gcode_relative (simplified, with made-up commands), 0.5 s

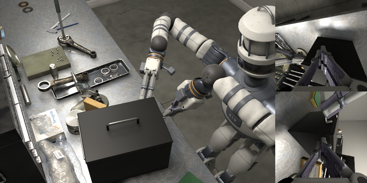R 432 -135 149, 62 69 -37, 25 28 93, 0. L 388 -37 154, 37 -31 -87, 20 95 -25, 0. Camera 760 452 929, -30 -60 -74, -89 45 0

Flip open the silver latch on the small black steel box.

T1 G91 G1 X-3.8 Y-15.6 Z7.6 A0.1 B-0.4 C0.0 S0.5
T2 G91 G1 X-2.9 Y6.3 Z20.5 A0.0 B0.0 C0.3 S0.2
